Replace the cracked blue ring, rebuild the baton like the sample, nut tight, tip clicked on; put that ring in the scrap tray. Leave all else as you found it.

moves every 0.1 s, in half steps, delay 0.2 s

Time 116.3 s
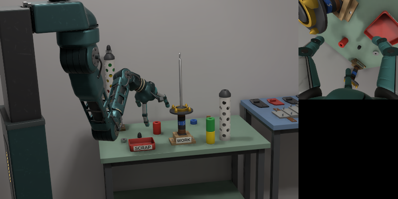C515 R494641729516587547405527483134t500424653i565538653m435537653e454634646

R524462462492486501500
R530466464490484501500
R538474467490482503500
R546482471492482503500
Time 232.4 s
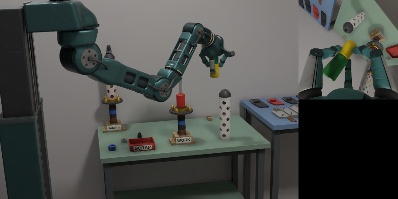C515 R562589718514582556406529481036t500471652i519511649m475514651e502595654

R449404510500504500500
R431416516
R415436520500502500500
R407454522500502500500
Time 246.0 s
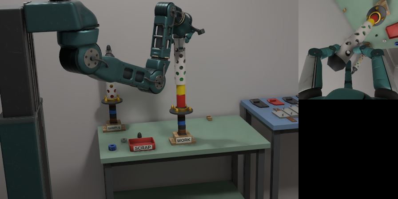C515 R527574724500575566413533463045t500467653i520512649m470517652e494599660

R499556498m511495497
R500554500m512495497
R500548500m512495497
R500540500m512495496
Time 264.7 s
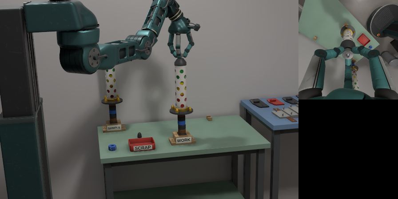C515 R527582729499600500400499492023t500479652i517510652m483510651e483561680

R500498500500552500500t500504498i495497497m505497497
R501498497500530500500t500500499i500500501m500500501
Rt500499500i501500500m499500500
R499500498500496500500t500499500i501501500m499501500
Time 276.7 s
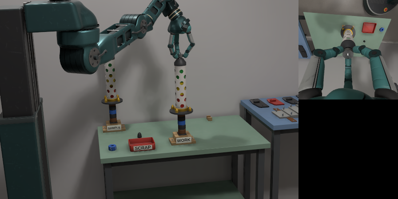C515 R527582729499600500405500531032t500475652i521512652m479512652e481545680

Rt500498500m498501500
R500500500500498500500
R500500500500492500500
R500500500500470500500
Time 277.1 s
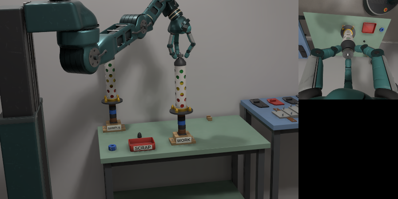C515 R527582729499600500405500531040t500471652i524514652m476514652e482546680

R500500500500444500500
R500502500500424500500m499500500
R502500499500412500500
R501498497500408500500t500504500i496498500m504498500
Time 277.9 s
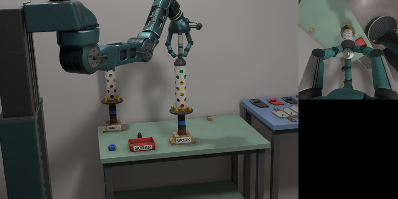C515 R527582729500600499420500440033t500475652i521512652m479512652e487568677

R500500500501502502500t500501500i498499499m502499499
R500500500501526502500t500506498i491495496m509495496
R500500500500556500500t500512495i484491492m516491492
R498498501500580500500i486492493
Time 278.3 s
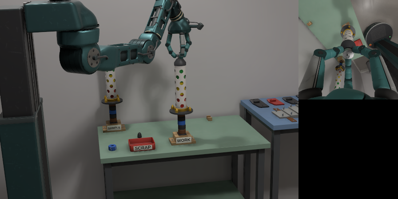C515 R528583729499600500420499440026t500478652i518510652m482510652e487568677

R498498501500590500500i486492492m515491492
R498498501499586498500t500511495i485491492m516491491
R499498498499576498500t500512494i483490491m518490490
R499498498499566498500t500510496i485492493m516491492
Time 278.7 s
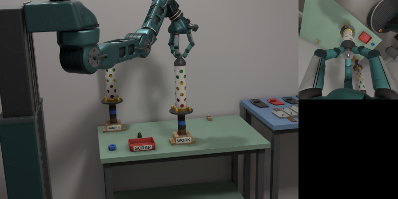C515 R527583729499600500400499502023t500480651i517510651m483510651e483560680

R500498500502546499500t500504498i494497497m507496497
R499498498502526499500t500499500i501500500m499500500
R499498498500508500500t500499500i501501500
R500498500500494500500t500498500i501501500m499501500
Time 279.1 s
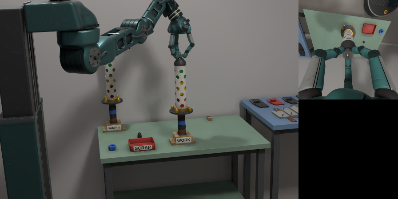C515 R527583729500600501405500530025t500478651i517510652m482510652e482549680

R501500502500468500500t500498500i502501500m499501500
R500502500500440500500t500496500i504502500m496502500
R500502500498422501500t500495500i505503500m495503500
R502500499500412500500t500498501i502501501m499501501
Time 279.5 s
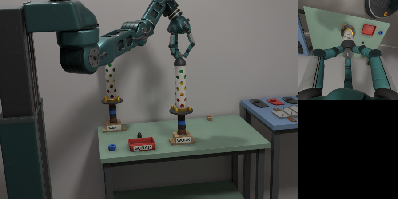C515 R527582730500600500400500509031t500475652i520512652m480512652e483557680

R501500497500410500500t500503501i497498501m503498501
R501500497500410500500i497498500
R502500499500432500500t500505500i496498500m504498500
R500500500500462500500t500503499i496497498m505497498
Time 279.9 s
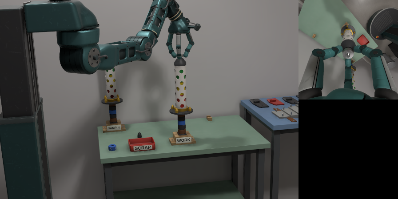C515 R527582729500600500418500442030t500476653i520511652m480511653e486568678

Rt500509497i488493495m512493495
R500500500500504500500t500514494i482490491m518490491
R500498500501530502500t500512495i484491492m516491492
R499498498500560500500t500510496i486492493m513492493
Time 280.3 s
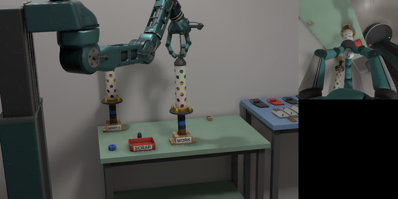C515 R528583729500600500422500437023t500480652i517510652m483510652e488569677

R499498498500580500500t500508497i488493495m511494495
R498498501500590500500t500506497i490494495m509495495
R500498500500586500500t500505498i491495496m508496496
R500498500499574498500t500504498i493496497m506496497
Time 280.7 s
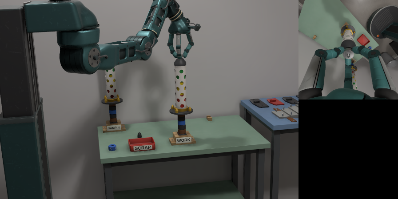C515 R527583729499600500402499482024t500479652i518510652m483510652e484563679

R499498498499564498500t500503499i494497498m505497498
R499498498500546500500t500501499i498499499m502499499
R499498498500524500500t500500499i501500500m500500499
R500498500500506500500t500499500m499500500
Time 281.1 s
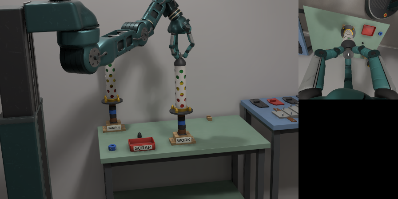C515 R527582729499600500404499527025t500478652i518510652m482510652e482549680

R500500500500492500500t500499500i501501500m499501500
R500500500500464500500t500498500i502501500m498501500
R500502500500438500500t500495500i505503500m495503500
R500502500500420500500t500495500i505503500m495503500
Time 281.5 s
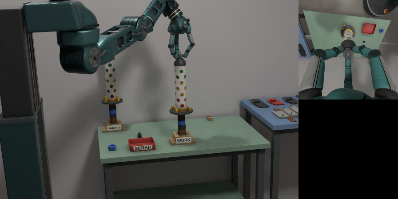C515 R527582729500600500401500514030t500476652i520512652m480511652e482552680

R502500499500412500500t500500501i499499500m501500500
R501500497500410500500t500504500i496498500m504498500
R501498497500412500500
R499500498500434500500t500501500i499499500m501499500
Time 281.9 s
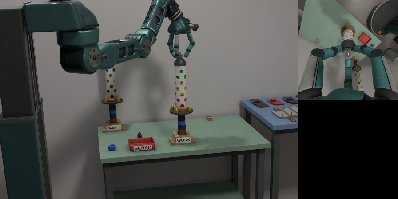C515 R527582729500600499408500461033t500475652i521512653m479512652e485566679

R500500500501464502500t500506498i493496497m507496497
R500500500501490502500t500503500i499499500m501499500
R500498500500506500500t500504498i494496497m506496497
R500498500500532500500t500510496i486492493m514492493
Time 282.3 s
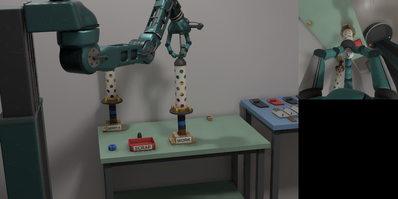C515 R527582729500600500425499434026t500478652i518510652m482510652e488569677

R500500500500562500500t500515493i479488488m521488488
R500498500500584500500
R500498500500592500500i481489489m519489489
R499498498499584498500t500515493
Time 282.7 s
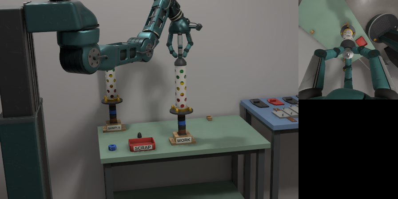C515 R528583729499600500406499467023t500479651i516509651m484509651e485565679

R499498498499572498500
R500498500500562500500t500511495i486492492m514492492
R500498500500544500500t500504499i495497498m505497498
R499498498500522500500t500499500i501500500m499500500
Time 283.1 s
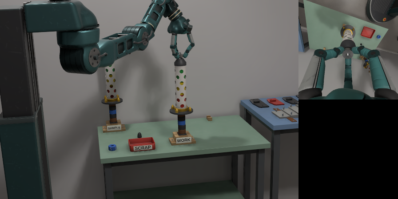C515 R527583730499600500402499521023t500479651i517510651m484509651e482552680

R499498498502504499500t500499500
R502498499500490500500t500498500i501501500m499501500
R500500500500462500500t500498500i502501500m499501500
R500500500500436500500t500495500i505503500m495503500
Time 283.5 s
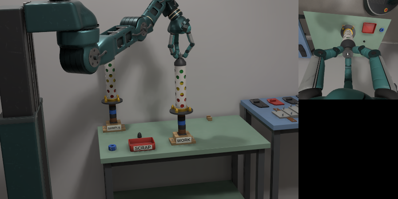C515 R527582729500600500404500528028t500477652i518511652m482511652e482549680

R499504498500420500500t500496500i505503500m495503500
R502500499500412500500t500501501i499500501m501500501
R501500497500410500500t500504501
R501500497500412500500t500505500i496498500m504498500
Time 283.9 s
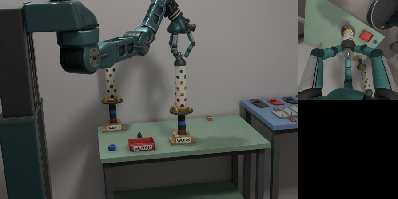C515 R527582729500600500403500475036t500473652i523513652m478513652e484564679

R500500500500438500500t500503499i497498499m503498499
R500500500500468500500t500508497i490494496m510494496
Rt500502499i497499499m502499499
R500500500500506500500t500507497i491495496m508495496
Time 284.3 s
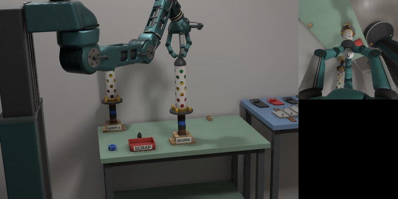C515 R527582729500600500424500435026t500478652i518511652m482510652e488569677

R500500500501536502500t500512495i485491492m514492492
R500500500500566500500t500514494i483490490m517490491
R500498500500584500500t500514494i483490491
R498498501500590500500i483490491m517490491
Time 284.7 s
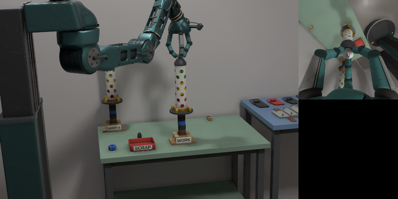C515 R528583729499600500411499454023t500479652i517510651m484510651e486567678

R500498500500584500500t500510496i488493494m512493494
R500498500499574498500i489493495m511494495
R500498500499560498500t500506498i492495497m507496497
R499498498500540500500t500502499i498499499m502499499
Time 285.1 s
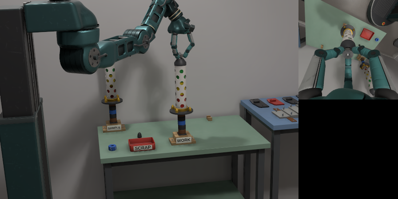C515 R527583729499600500401499512023t500479652i517510652m484510651e483556680

R499498498500522500500t500499500i500500499m500500499
Ri501500500m499500500
Rt500499500i501501500m499501500
Rt500498500i502501500m498501500
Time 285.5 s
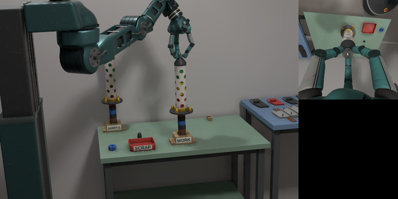C515 R527582729500600500405500532028t500477652i519511652m482511652e481546680

Rt500495500i505503500m495503500
Ri505503500m495503500
Rt500497500
Ri502501500m497502500
R500500500500496500500t500499500
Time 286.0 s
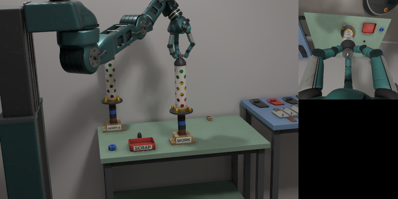C515 R527582729500600500405500531037t500472652i523513652m477513652e481546680

R500500500500492500500
R500500500500470500500
R500500500500444500500i501500500
R502502499500424500500
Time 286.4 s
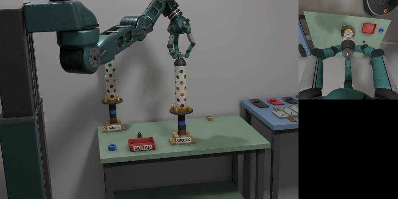C515 R527582729500600500403500522041t500471652i524514652m475514652e482551680

R502500499500414500500
R501500497500410500500t500505500i496498500m503498500
R499500498500410500500
R502500499500428500500t500505500
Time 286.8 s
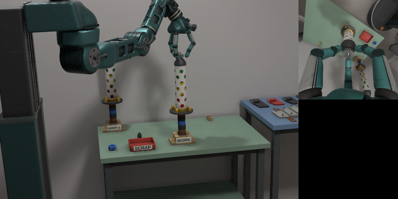C515 R527582730500600500404500472041t500471652i525514652m475514652e485566679

R502500499500458500500t500504500i496498500m503498500
hold
R498500501501502502500m503498500
R498500501501526502500t500502499i498499499m501499499
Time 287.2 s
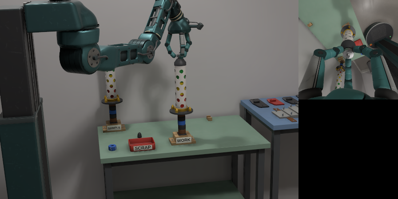C515 R528582729501600500425500434030t500478652i520512652m479512652e488569677

R497500499500558500500t500507497i492495496m507496497
R497498499500580500500t500507497i491495496m508495497
R498498501500590500500t500508497i490494495m510494496
R500498500500588500500t500509496i488493494m511493494
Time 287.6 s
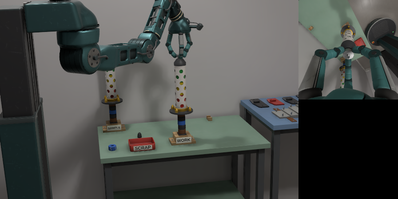C515 R527583729500600500410500457025t500480652i518510651m481511651e485566679

R500498500499576498500t500511495i486492493m513492493
R500498500499566498500t500508497i489494495m510494495
R500498500500546500500t500503499i496498498m504498498
R499498498500526500500t500499500i501500500m499500500
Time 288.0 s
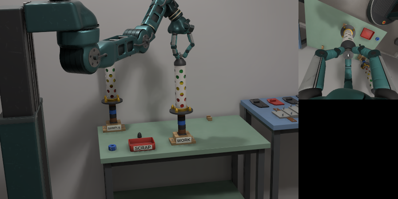C515 R527583729500600500401500514024t500481651i517510651m482510651e482553680

R499498498500508500500t500499500i501501500m499501500
R500498500500494500500t500498500i501501500m499501500
R500500500500468500500t500498500i502501500m498501500
R500502500500440500500t500495500i504502500m496502500
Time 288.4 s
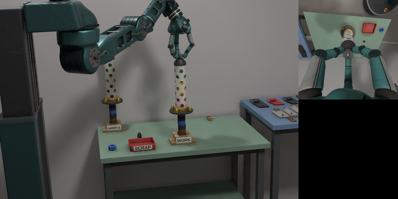C515 R527582729500600500405500530028t500478652i519511652m480511651e482548680

R500502500500422500500t500494500i504503500
R502500499500412500500t500497500i501501501m498501501
R501500497500410500500t500504500i497498501m502499501
R501500497500412500500t500504501i497498501
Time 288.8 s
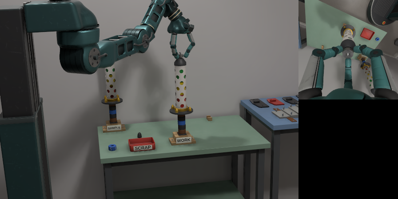C515 R527582730500600500401500486037t500473652i523513652m477513651e484564679

R502500499500432500500t500504500i496498500m504498500
R500500500500460500500t500501500i498499499m502499500
Rt500506497i491495496m508496497
R498500501500504500500t500502500i499500500m502499500
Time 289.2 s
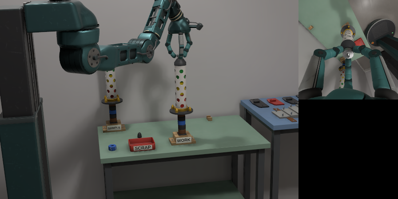C515 R528582729500600500423500437030t500477652i519511653m480512652e488569677

R500500500501530502500t500504499i495497498m505497498
R500498500501560502500t500508497i489494495m510494495
R498500501500582500500t500511495i485491492m514492493
R498498501499590498500m514492493
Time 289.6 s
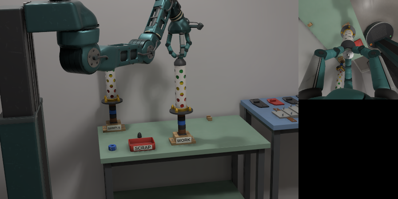C515 R528582729499600500413499451025t500479652i517510652m482511652e486567678

R497498499499586498500t500511495i485492492m515491492
R500498500499576498500t500512495i484491491m516491491
R500498500500564500500t500509496i487493493m513492493
R499498498500544500500t500503499i495497498m505497498
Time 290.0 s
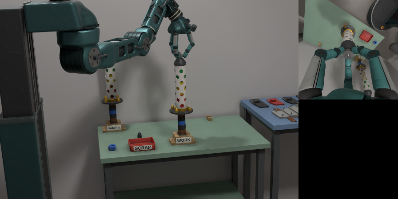C515 R527583729500600500400500504023t500480651i516509651m482510651e483557680

R499498498500524500500t500499500i501500500m499500500
R500498500500506500500t500499500m499501500
R500498500500492500500t500498500i501501500m499501500
R500500500500464500500t500498500i502501500m498501500
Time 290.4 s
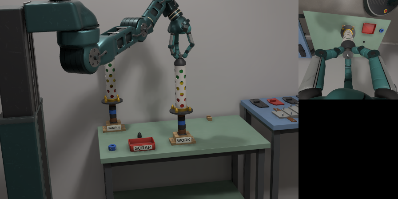C515 R527582729499600500405500531026t500478652i518510652m481511652e482547680

R500502500500438500500t500495500i505503500m496502500
R500502500500420500500t500495500i506503500
R502500499500412500500t500500501i500500501m500500501
R501500497500410500500t500504501i497498501m503498501
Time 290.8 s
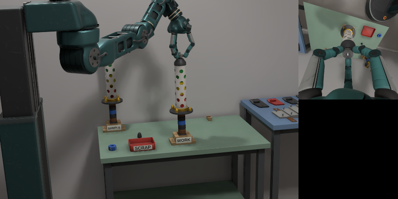C515 R527582729500600500400500500034t500474652i521512652m478513652e483561680

R501500497500412500500
R502500499500434500500t500503499i497498499m503498499
R500500500500464500500t500508497i491495496m509495496
R500498500501490502500t500501500i499500500m501499500
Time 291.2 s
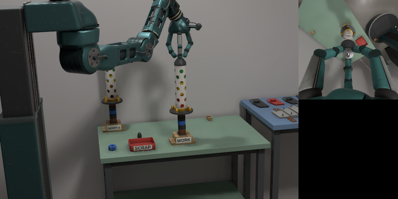C515 R527582729500600499419500441030t500477653i519511653m480512653e487569677

R498498501501506502500t500505498i494496497m506496497
R499498498500534500500t500511495i486492493m513492493
R499500498500562500500t500514494i483490491m517490491
R498498501500582500500m515491492
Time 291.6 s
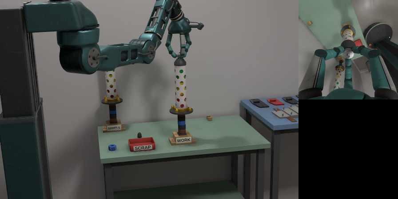C515 R528582729499600500422499437025t500479652i518510652m482510652e487568677

R498498501500590500500t500512495
R497498499499586498500t500510495i485492492m513492493
R499498498499574498500t500510496i486492493m513493494
R500498500500562500500t500507497i490494495m509495496
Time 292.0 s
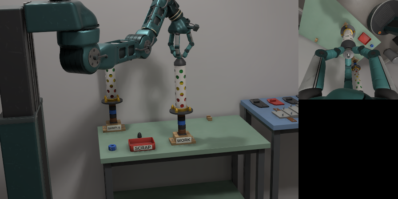C515 R527583729499600500400499491023t500480652i517510652m483510651e483560680

R500498500500544500500t500503499i496498499m503498499
R499498498500522500500t500499500i501500500m499500500
R499498498500504500500
R500500500500490500500t500499499i501501499m499501499
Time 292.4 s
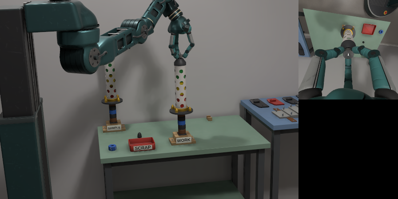C515 R527582729499600500405499530026t500479652i518510652m482511652e482547680

R501500502500462500500t500498499i502501499m498501499
R500500500500436500500t500495500i505503500m495503500
R501500497500418500500t500494501i505503501
R501500497500410500500t500500501i500500501m499500501
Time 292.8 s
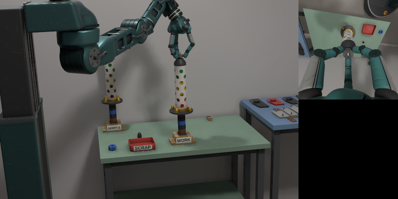C515 R527582730499600500401499513030t500476651i520511651m480512651e483557680

R500500500500410500500t500504501i497498501m503499501
R500500500500414500500t500505500i496498500
R502500499500438500500t500504500i497498500m504498500
R502500499500468500500t500505499i494497498m505497498
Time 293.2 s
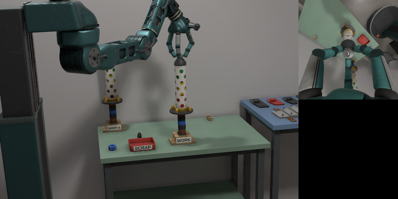C515 R527582729500600499416500446031t500477653i520512653m479512653e486568678

R500500500501492502500t500501500i499499500m501499500
R499500498501506502500t500504498i495497498m505497498
R499500498500536500500t500509496i488493494m512493495
R500500500500566500500t500511495i486492493m513492493
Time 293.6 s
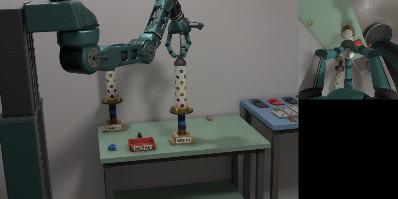C515 R527582729500600500424499435027t500479653i519511653m481511652e488569677

R498498501500584500500t500509496i489493494m511494494
R498498501500590500500t500508497i490494495m509495495
R500498500499584498500t500507497m509495496
R501498497499572498500t500508497
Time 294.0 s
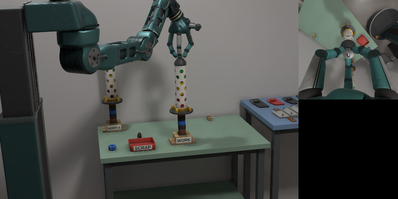C515 R527583729499600500403499477024t500480652i517510652m482510652e484562680

R499498498500560500500t500506498i493496497m507496497
R500498500500542500500t500502499i498499499m502499499
R499498498500522500500t500499500i501500500m499500500
Rt500499500i501501500m499501500
